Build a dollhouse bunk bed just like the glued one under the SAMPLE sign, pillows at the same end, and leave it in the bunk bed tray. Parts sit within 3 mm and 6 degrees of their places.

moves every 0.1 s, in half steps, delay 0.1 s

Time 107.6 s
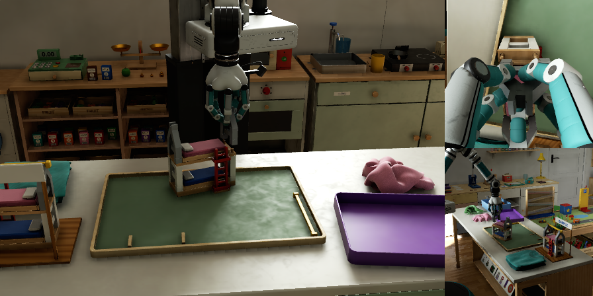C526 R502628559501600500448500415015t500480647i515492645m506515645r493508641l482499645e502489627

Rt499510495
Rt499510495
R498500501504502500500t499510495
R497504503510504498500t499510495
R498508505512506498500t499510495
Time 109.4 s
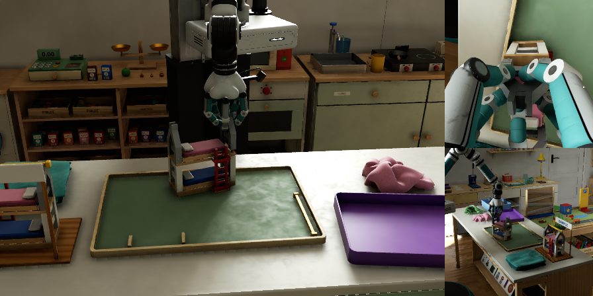C526 R502631560502599511443510418015t500480647i515492645m506515645r494508641l482499644e502493621

R499484503
R499486503
hold
hold
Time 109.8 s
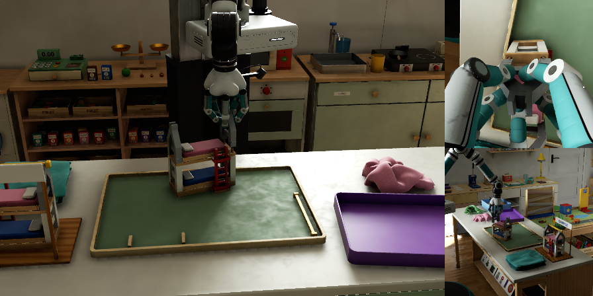C526 R501629560502599511443510418015t500480647i515492645m507515645r494508641l482499644e502492623

hold
R500500500
R500504500503502501500
R500508500
R498510501
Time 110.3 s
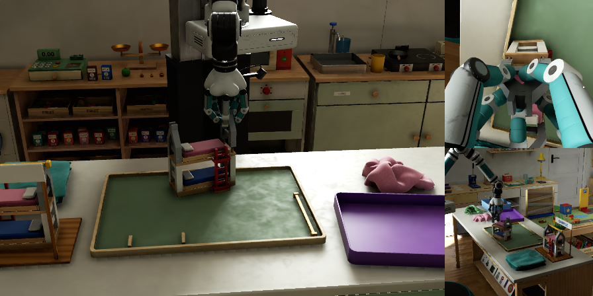C526 R502630560502599512442511419015t500480647i515492645m507515645r494508641l482499644e502493621

R499510503
R499510503
R499498503
R500496500
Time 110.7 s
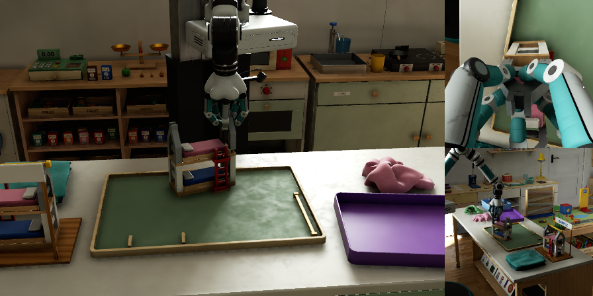C526 R502631560502599512442511419014t500480647i515492645m506514644r494507641l482499644e502494621

hold
hold
hold
hold
R498490501
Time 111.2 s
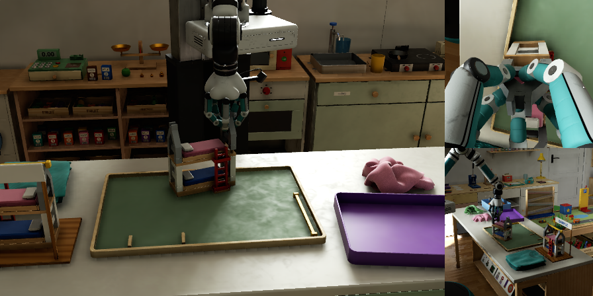C526 R502631560501599512442511419014t500480647i515492645m506514645r494507641l482499644e502493621

R498484501
hold
R501494502
R501498502
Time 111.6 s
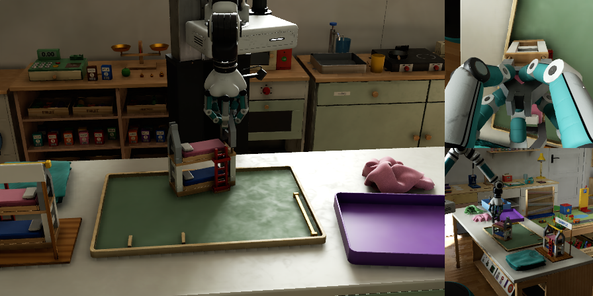C526 R502629560501599512442511419014t500480647i515492645m506514645r494507641l482499644e502493622

hold
hold
R499502503503500501500
R499504503506500500500
R500504500
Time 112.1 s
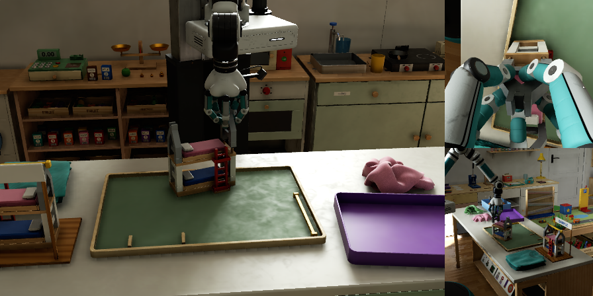C526 R502630560501599514442512419014t500480647i515492645m506514645r494507641l482499644e502493621

hold
hold
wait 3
R499500503
R499506503
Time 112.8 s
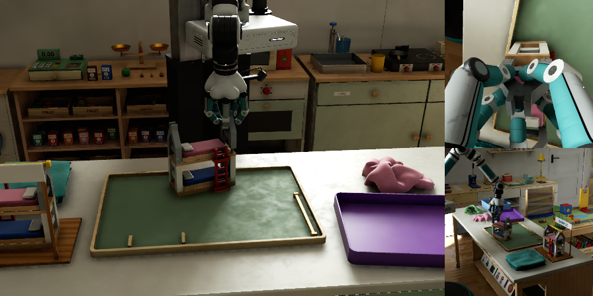C526 R502630560502599515442513419014t500480647i515492645m506514645r494507641l482499644e502494620

R499510503
R498510501
R500510500
R501510502
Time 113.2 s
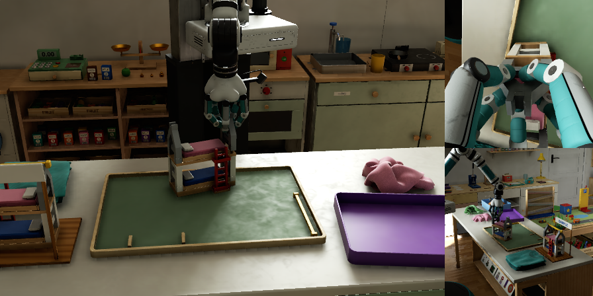C526 R502633560502599515442513419014t500480647i515492645m506514645r494507641l482499644e502495619

R499508503
hold
hold
Rt499509495i495506497m501496499r501497498l507494498
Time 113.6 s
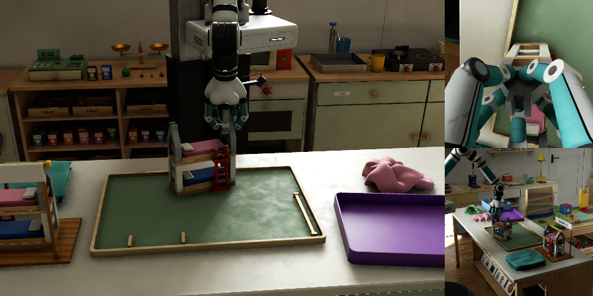C526 R502634560502599515442513419015t500480646i515492645m506514645r494508641l482500644e502496618

Rt500504498i498504498m502497499r501498499l503497499
R499498503t500499500i501500500m501500500r500500499l500499500
Rm501500500r500501500l500499500
Rt500499500m501500500r499501500l499499500
Ri501501500m502501500
Rt500499500i503500500m502502500r498502500l498498500
R500496500t500495500i508499500m506506501r496506502l494495501
